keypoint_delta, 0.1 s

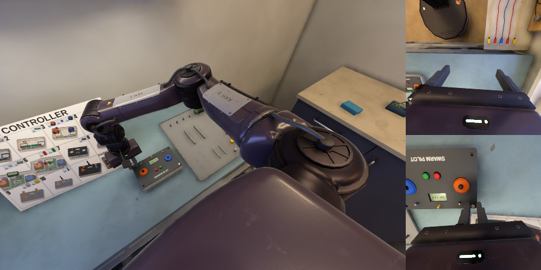R -290 603 315, 0 100 0, -77 0 -64, 15. L -396 420 -78, 0 100 0, -85 0 -53, 110. Base. Head -46 52. Camera 651, 0 78 62, 100 0 0

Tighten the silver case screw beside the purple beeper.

R500499499500500512501500489 L500500500500499500500500500 B500500500
